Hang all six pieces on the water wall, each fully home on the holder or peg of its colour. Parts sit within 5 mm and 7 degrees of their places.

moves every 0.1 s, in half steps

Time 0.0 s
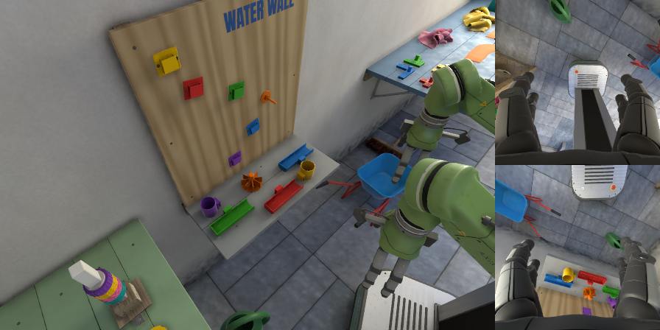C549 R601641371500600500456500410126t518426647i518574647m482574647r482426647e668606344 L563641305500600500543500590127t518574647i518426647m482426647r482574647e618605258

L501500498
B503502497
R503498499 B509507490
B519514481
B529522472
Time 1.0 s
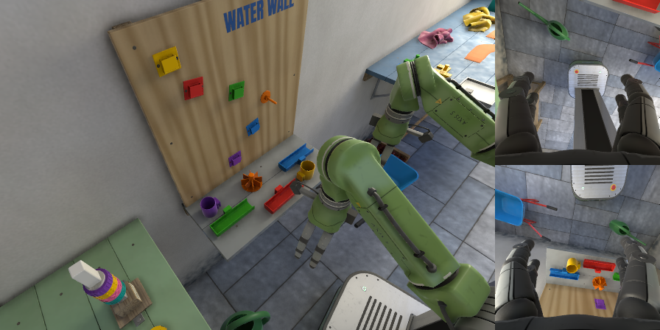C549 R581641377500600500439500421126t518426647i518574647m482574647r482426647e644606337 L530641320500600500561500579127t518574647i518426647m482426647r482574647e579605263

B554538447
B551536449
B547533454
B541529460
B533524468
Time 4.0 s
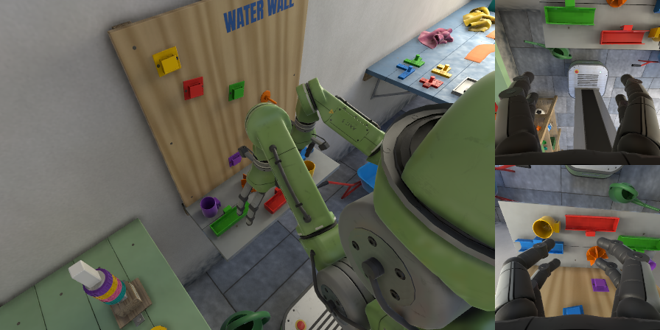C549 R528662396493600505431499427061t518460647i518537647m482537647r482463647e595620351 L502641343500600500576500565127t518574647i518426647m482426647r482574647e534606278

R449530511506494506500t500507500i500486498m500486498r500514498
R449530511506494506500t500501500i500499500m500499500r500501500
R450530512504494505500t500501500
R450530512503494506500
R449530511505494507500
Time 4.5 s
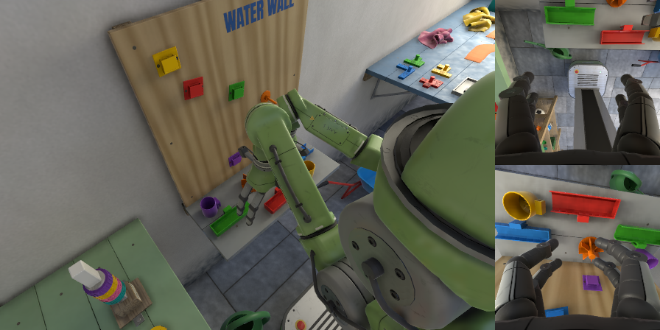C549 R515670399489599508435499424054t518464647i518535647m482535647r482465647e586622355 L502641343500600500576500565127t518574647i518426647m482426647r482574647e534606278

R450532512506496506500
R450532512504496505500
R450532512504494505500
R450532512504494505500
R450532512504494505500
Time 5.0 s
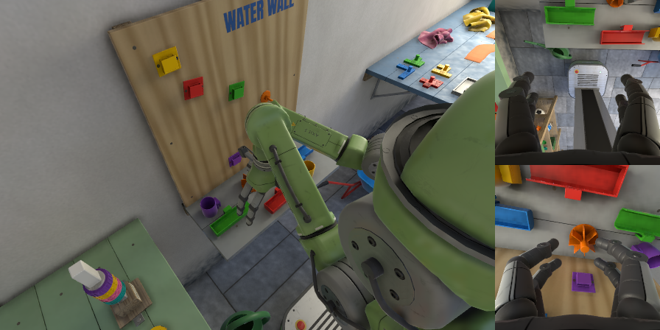C549 R499679403485598511439500421055t518464647i518535647m482535647r482465647e577622358 L502641343500600500576500565127t518574647i518426647m482426647r482574647e534606278

R453534511504496505500
R456536510
R468536508
R481532506501500503500
R495520502
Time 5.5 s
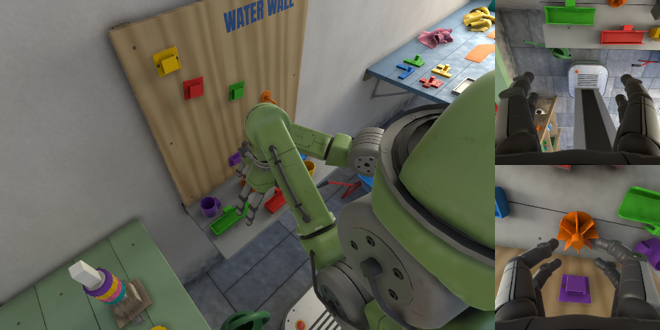C549 R490689405484598512440500420055t518464647i518535647m482535647r482465647e569620362 L502642343500600500576500565127t518574647i518426647m482426647r482574647e534606278

hold
R503498499
hold
hold
hold
R503514499500498500500
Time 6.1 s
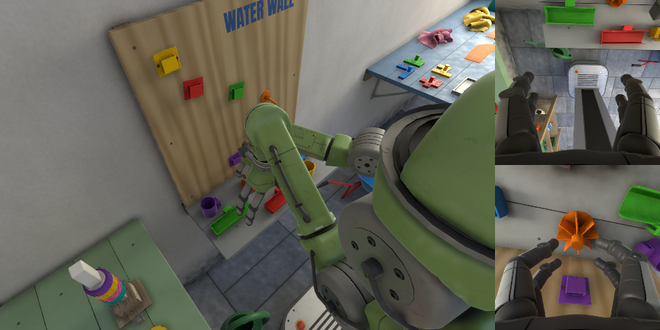C549 R490689405483598513440500420055t518464647i518535647m482535647r482465647e569621362 L502641343500600500576500565127t518574647i518426647m482426647r482574647e534606278

R504530497500496500500
R504538497
R501538498t500503500i500497500m500497500r500503500
R501534498t500503499i500495499m500495499r500505499
R503526499t500508499i500488498m500488498r500512498
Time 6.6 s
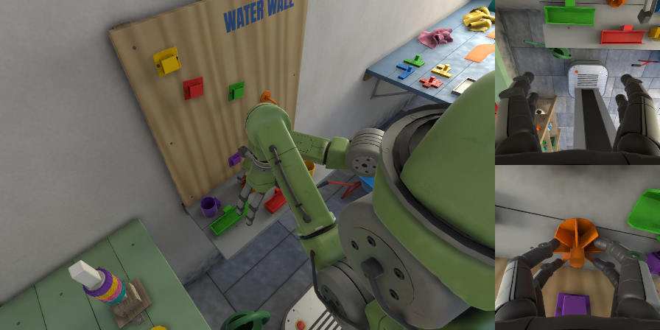C549 R490699405483598512442500419048t518467646i518532646m482532646r482468646e568621362 L502641343500600500576500565127t518574647i518426647m482426647r482574647e534606278

R503520499t500502500i500497500m500497500r500503500
R500514500t500506499i500493499m500493499r500507499
R503512499t500506499i500492499m500492499r500508499
R503504499t500509498i500488497m500488497r500512497
R505488498500498500500t500509498i500488497m500487497r500513497
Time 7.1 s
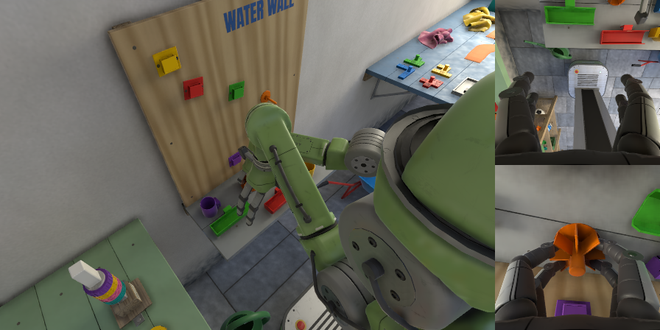C549 R490701405483598512442500419040t518471646i518528646m482528646r482472646e567622363 L502641343500600500576500565127t518574647i518426647m482426647r482574647e534606278

R504474497503494499500t500510498i500487497m500486497r500514497
R503464499512476502500i500485496m500485496r500515496
R507462499522456505500t500511497i500484496m500484496r500516496
R518458500534442504500t501511497i500483495m500483495r500517495
R523452503540434501500t501512497i500482495m500482495r500518495
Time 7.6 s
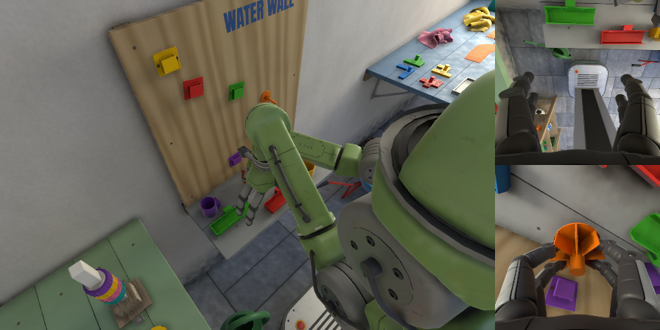C549 R492691406474594523472516405038t518472646i518527646m482527646r482473646e575625358 L502641343500600500576500565127t518574647i518426647m482426647r482574647e534606278

R531448505544432498500
R536444508547432498500
R542442511548436494500
R546438511550440491500
R548436512551442489500
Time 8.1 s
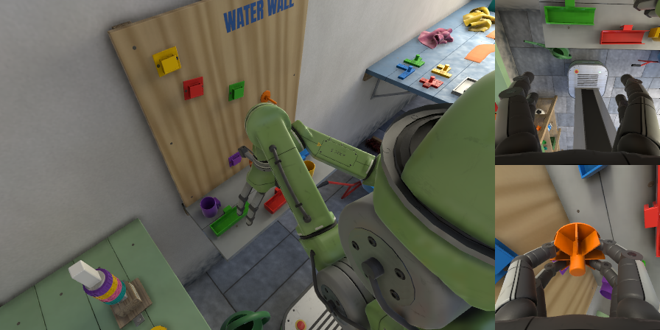C549 R502676409459581542529555422038t518473646i518527646m482527646r482473646e594630348 L502641343500600500576500565127t518574647i518426647m482426647r482574647e534606278

R550436513552444487500
R550436513554448484500
R550434513555452482500
R551434516557454478500
R551438516558456476500
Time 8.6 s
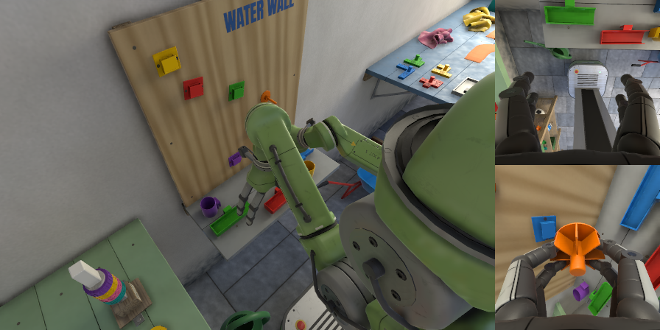C549 R514660413449566555562573471038t518473646i518527646m482527646r482473646e611630339 L502641343500600500576500565127t518574647i518426647m482426647r482574647e534606278

R548440512561458476500
R547442514563460475500
R543444514565464471500
R539450512567466468500
R533458511570470467500
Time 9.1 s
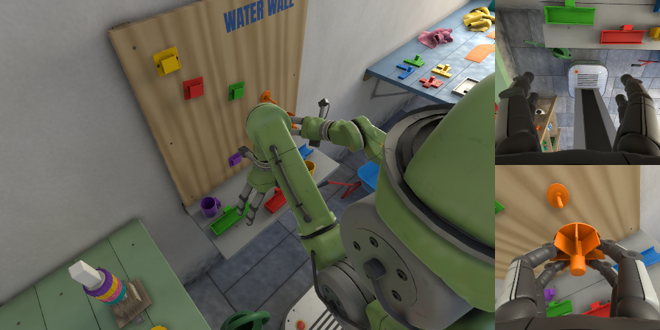C549 R526643417440542568578547541038t518473646i518527646m482527646r482473646e624628330 L502641343500600500576500565127t518574647i518426647m482426647r482574647e534606278

R526468511570474467500
R515480510567478468500
R504488509558484472500
R493496512537490481500
R487498516519496490500
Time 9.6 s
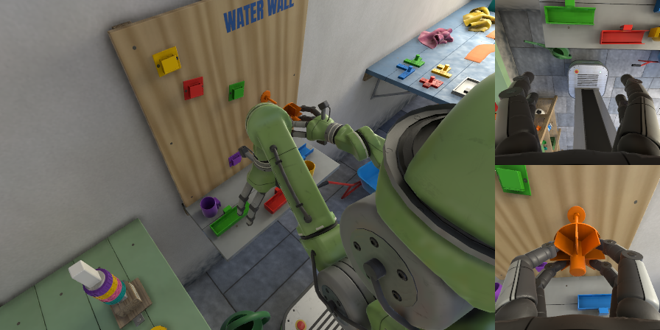C549 R527638421436521574576502565038t518473646i518527646m482527646r482473646e628628326 L502641343500600500576500565127t518574647i518426647m482426647r482574647e534606278

R492500511
hold
hold
hold
R501498498
hold
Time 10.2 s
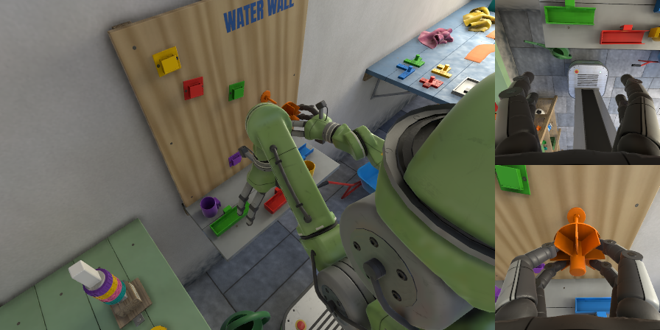C549 R526638422436521574576500565038t518473646i518527646m482527646r482473646e626628327 L502641343500600500576500565127t518574647i518426647m482426647r482574647e534606278

R501498498
Ri499481495m499481495r499518495
Ri499481495m499481495r499518495
Ri499481495m499481495r499518495
R501498498i499482494m499482494r499518495
R500496500
R492486507496500498500
R485474515494500494500
R480472521492500494500
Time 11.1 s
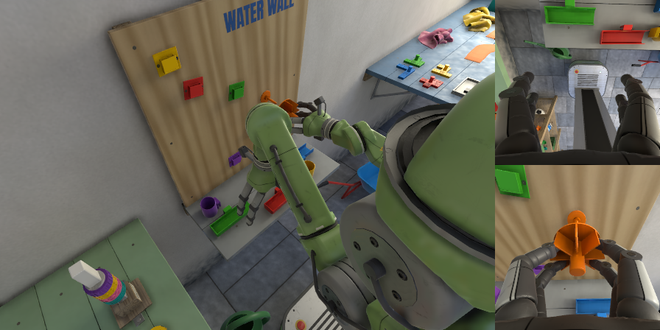C549 R525636423437524574576500565038t518472646i518527646m482527646r482473646e624628329 L502641343500600500576500565127t518574647i518426647m482426647r482574647e534606278

R477480522492498494500i499482494m499482494r499518494
R481490519i499482494m499482494r499518494
R486496518499500497500i499482494m499482494r499518494
R490498515i499482494m499482494r499518494
R488498514i499482494m499482494r499518494
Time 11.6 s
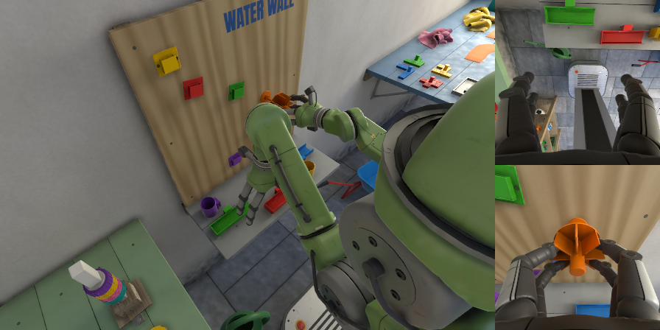C549 R520634428437529573576500565038t518472646i518527646m482527646r482473646e617628334 L502641343500600500576500565127t518574647i518426647m482426647r482574647e534606278

R489498512i499482494m499482494r499518494
R490498510i499482494m499482494r499518494
R494498506i499482494m499482494r499518494
Ri498482494m498482495r498518495
Ri498482494m498482495r498518495
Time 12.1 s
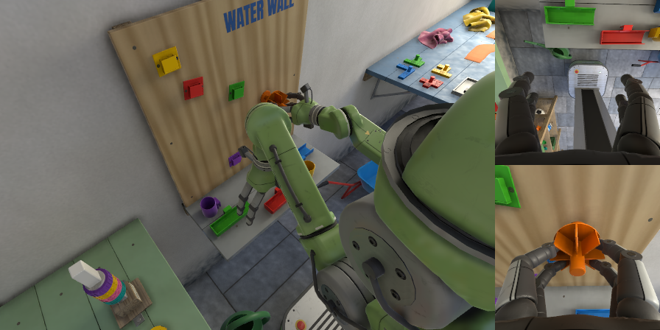C549 R518634431438529573576500565038t518472646i518527646m482527646r482473646e615628336 L502641343500600500576500565127t518574647i518426647m482426647r482574647e534606278

Ri498482494m498482495r498518495
R500498500i498482494m498482494r498518494 L498500499t500497500i500503500m500503500r500497500
R491498509i498482494m498482494r498518494 L487510507t500492500i500509500m500509500r500491500
R482498520i498482494m498482495r498518495 L475522514500498500500t500488500i500512500m500512500r500488500
R477498526i498482494m498482494r498518495 L462532520500492500500t500490500i500511500m500511500r500489500
R478498524t501509497i499486496m499486496r499513496 L456536522500484500500t500492500i500511500m500511500r500489500
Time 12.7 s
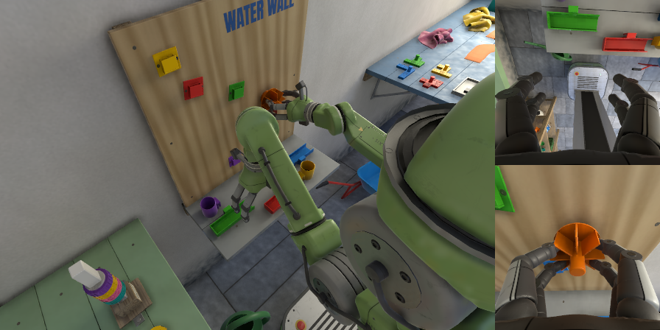C549 R514634436437529573576500565038t518472646i518527646m482527646r482473646e611628339 L496647346501600499573500568106t518561647i518440647m482440647r482560647e532609282

R485498515t500503499i500495499m500495499r500505499e487498511 L456536524502482501500t500494500i500511500m500511500r500489500e480520528
R494498506t500499500i500501500m500501500r500499500e493492505 L458534523502482501500t500495500i500511500m500511500r500489500e481508526
Rt500499500i500501500m500501500r500499500e499494502 L459532521502482501500t500494500i500511500m500511500r500489500e480506525
Rt500498500i500502500m500502500r500498500 L458532523501482503500t500493500i500511500m500511500r500489500
Rt500498500i500502500m500502500r500498500 L457534525501482503500t500492500i500509500m500509500r500491500
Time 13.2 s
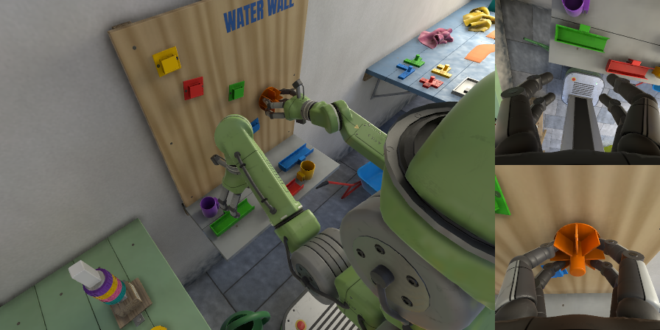C549 R513634437437528573576500565043t518470646i518529646m482529646r482471646e609627341 L485655352501600499562500578082t518552647i518455647m482455647r482545647e526612290

R502498496t500494500i500506500m500506500r500494500 L456534527502482501500t500491500i500505500m500505500r500495500
R512498486t501494500i500507500m500507500r500494500 L457534525502482501500t500491500i500503500m500503500r500497500
R523498474499500502500m500505500 L458532523502482501500t500500499i500505499m500505499r500495499
R529498468495502504500t501499500i500502500 L458532523502480501500t500488498i500523495m500523495r500477495
R527498467489508508500 L458530523502480501500t500496500i500500499m500500499r500499500
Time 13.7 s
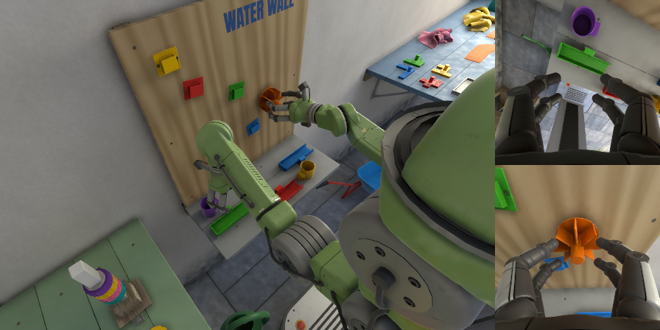C549 R516634433438529573576502565056t519464646i518536646m482535646r482465646e613627338 L473665359501600499548500588059t518542646i518467646m482467646r482533646e518616299

R523500469474520520500r500499501 L459530526501480503500i500494501m500494501r500506501
R523502474456530531500 L458532528501480503500
R524506476448538538500 L458532528502480501500
R526510477443544542500t500502500i500497500m500498500r500503500 L458530528502478501500
R527514478444550545500t500508501i500492501m500492501r500508500 L458530528502478501500
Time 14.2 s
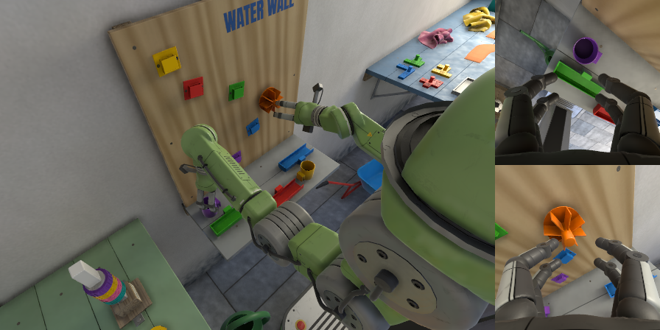C549 R524636426450544575583549526053t519465646i518534646m482534646r482466647e616627336 L461674367501600499528500596062t518539647i518461647m482461647r482539647e510617307

R528518481446552546500t500511501i500488501m500489501r500512500 L461530527501476503500
R525524486449552545500t500512500i500488500m500488500r500512500 L464528526501474503500
R525526491450554546500t500513500i500487500m500487500r500512500 L465528527502472501500
R526530494451556544500t500503499i500496499m500497499r500503499 L475528521502472501500
R524534497453558545500t500507498i500490497m500490497r500510497 L484524512502476501500
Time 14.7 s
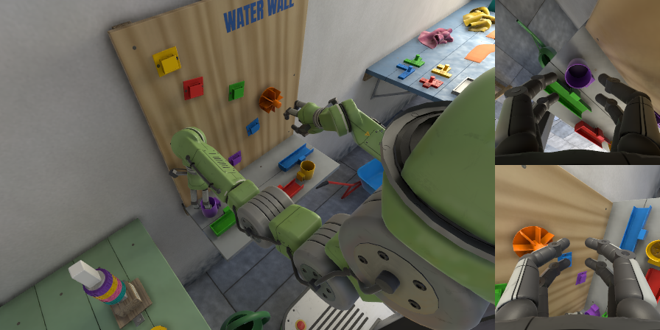C549 R530642424464559572557575467022t519481647i518519647m482520647r482480647e614627337 L452682374501600499507501600062t518539647i518461647m482461647r482539647e502615315

R522536501456560544500t500504500i500496500m500496500r500504500 L494514506501486503500
R523538503456560544500t500503499i500495499m500495499r500504499
R522538505459562544500t500507498i500489497m500490497r500510497 L504498497502500501500
R520542509460562542500t500499500i500500501m500501500r500499500 L502498496
R520544513460564540500t500503500i500495499m500496499r500505499
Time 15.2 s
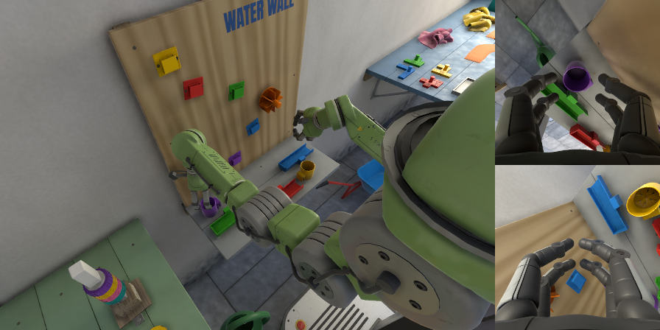C549 R536655425476575561487560421008t519487645i518511645m482512644r482488644e610629340 L451683374500600500501500600062t518539647i518461647m482461647r482539647e501615316

R519544515460566537500t500497502i500505502m500504503r500496503
R516546517461566536500t500502500i500497499m500497500r500503500
R515548519462566537500t500498501i500505501m500503501r500497501
R516548522464568533500m500502501r500498501
R515548524463570530500i500504501m500503501
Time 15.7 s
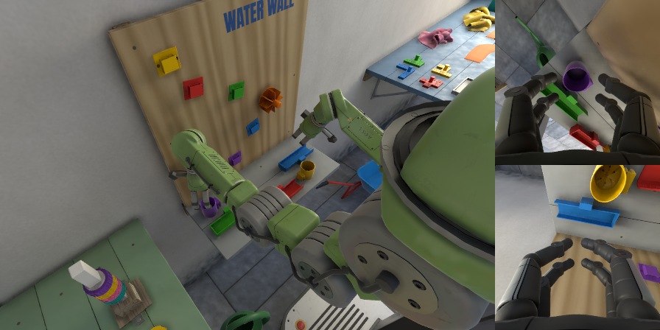C549 R540667429482587546431523431011t519486646i518513646m482513646r482487646e604630346 L451683375500600500501500600062t518539647i518461647m482461647r482539647e501615316

R512548524463572528500
R511548526463572523500
R507546529463572519500
R505546530465574515500
R502544530467576512500
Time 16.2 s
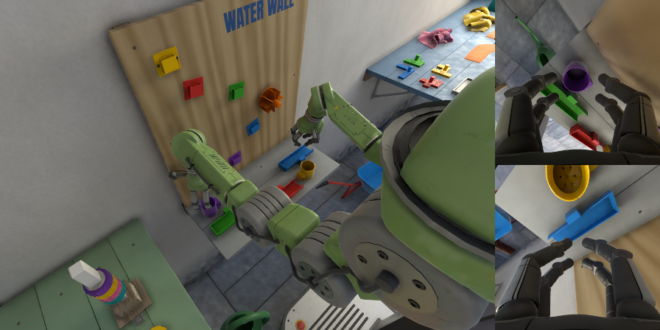C549 R542682437489597522401490496013t519485646i518515646m482515646r482485647e596629359 L451683375500600500501500600062t518539647i518461647m482461647r482539647e501615316

R502542530468576505500
R497538530468578501500
R495534527471578496500
R495528522477572492500
R494522515482564488500
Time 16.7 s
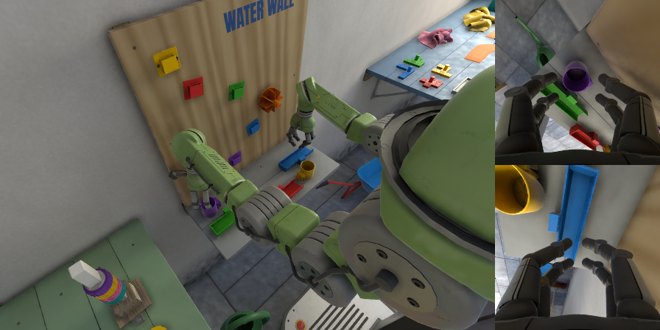C549 R542691444499600502418498557013t519485646i518515646m482515646r482485647e585623378 L451683375500600500501500600062t518539647i518461647m482461647r482539647e501615315

R495514509488548489500
R498506504493530492500
R501502498497514496500
hold
R501498498
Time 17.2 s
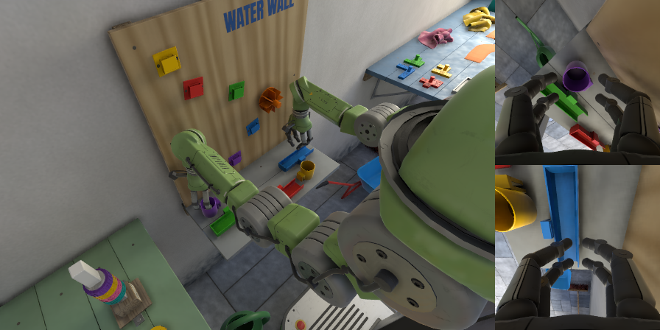C549 R541694445505600495435507576013t519485646i518515646m482515646r482485647e581618384 L451683375500600500501500600062t518539647i518461647m482461647r482539647e501615315

hold
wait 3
L502498496
hold
hold
hold
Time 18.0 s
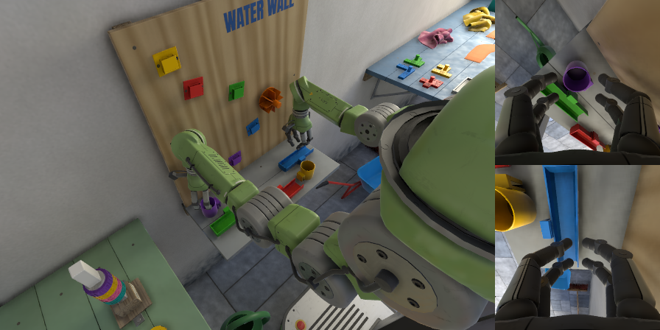C549 R541694445505600495435507576013t519485646i518515646m482515646r482485647e581618384 L451683374500600500501500600062t518539647i518461647m482461647r482539647e501615315

R501498498500502500500 L503518499
L504538497500498500500t500497500i500503500m500503500r500497500
L502544496
L501540498t500494499i500509499m500509499r500491499
L501532498t500499500i500501500m500501500r500499500
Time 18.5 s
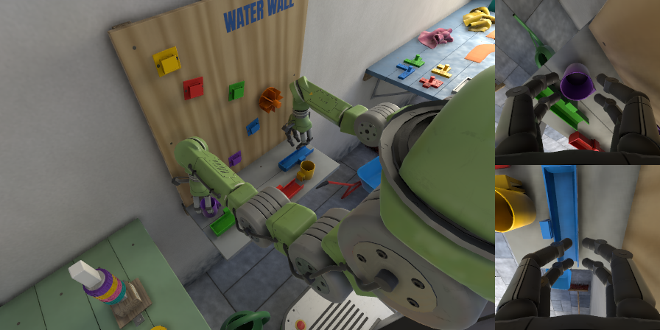C549 R541694445505600495436507576013t519485646i518515646m482515646r482485647e581618385 L451692374500600500500500600055t518535647i518465646m482465646r482535646e501617316

L502522496t500496499i500506499m500506499r500495499
L501510498t500498500i500502500m500502500r500498500
Lt500495500i500504500m500504500r500496500
Li500504501m500504501r500496501
Lt500496501r500496501
